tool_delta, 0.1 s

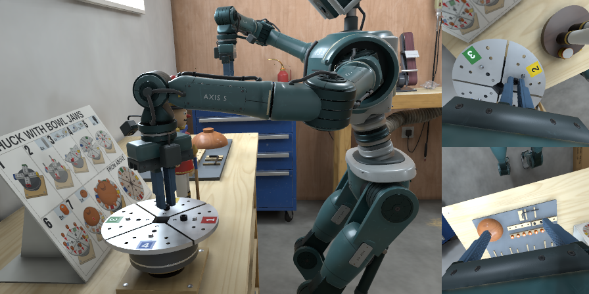R 22 120 1298, 0 100 0, -13 0 -99, 110. L -120 276 658, 0 100 0, 78 0 62, 10. Base. Camera 403, -1 26 97, 100 6 0

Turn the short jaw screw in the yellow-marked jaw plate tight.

L500500500500500556490 B500500500
